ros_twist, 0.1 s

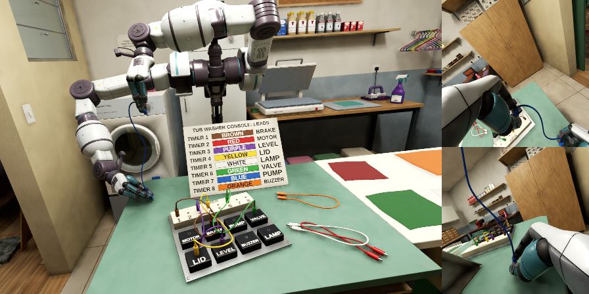R 555 -359 28, 13 86 -50, 98 -4 20, 0, tips 21 45 153, 24 72 154, 9 54 79. L 587 -311 395, 1 1 -100, -100 0 -1, 0, tips 21 -44 153, 24 -71 155, 9 -56 79. Base. Camera 1442 -127 536, -93 8 -35, 11 99 -7

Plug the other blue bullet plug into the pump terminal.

right_twist: {linear: {x: 0.001, y: -0.001, z: 0.026}, angular: {x: -0.06, y: 0.13, z: -0.11}}
right_gripper: {position: 0.001}
right_thumb: {thumb_x: 0.000, thumb_y: 0.000, thumb_z: 0.000}
right_index: {index_x: 0.000, index_y: 0.000, index_z: 0.000}
right_middle: {middle_x: 0.000, middle_y: 0.000, middle_z: 0.000}
left_twist: {linear: {x: 0.025, y: 0.076, z: -0.043}, angular: {x: -0.13, y: 0.01, z: 0.00}}
left_gripper: {position: 0.000}
left_thumb: {thumb_x: 0.000, thumb_y: 0.000, thumb_z: 0.000}
left_index: {index_x: 0.000, index_y: 0.000, index_z: 0.000}
left_middle: {middle_x: 0.000, middle_y: 0.000, middle_z: 0.000}
cmd_vel: {linear: {x: 0.000, y: 0.000}, angular: {z: 0.00}}
